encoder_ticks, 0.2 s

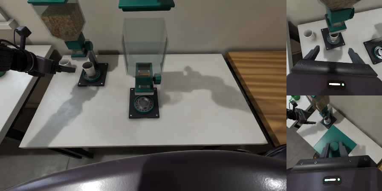R joints 153 33 -104 99 -75 41 -53, 463 -62 490, 38 31 -87, 63 -78 0, 30. L joints 101 78 -95 114 -54 -2 -81, 555 274 206, 56 -31 -77, -47 -88 0, 97. Torso joints 670. Base. Camera 123 -8 587, 54 -8 -84, -14 -99 0
3788,2429,865,3169,1200,2511,1442,30,3198,2931,962,3346,1430,2028,1125,97,670,0,0,2048

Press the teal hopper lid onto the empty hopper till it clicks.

3781,2469,903,3275,1217,2482,1536,0,3198,2930,962,3344,1430,2029,1125,97,670,0,0,2048
